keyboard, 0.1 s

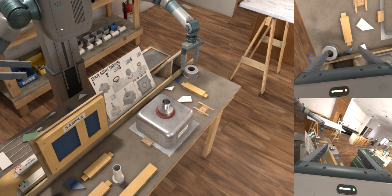R -463 615 785, 96 18 21, 26 -32 -91, 128. L 283 1025 1375, 4 100 -9, -70 -3 -71, 128. Base. Camera 1979, 0 70 72, 100 0 0

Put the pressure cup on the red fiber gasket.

L> d7 f11 w16 i1 q1 j1
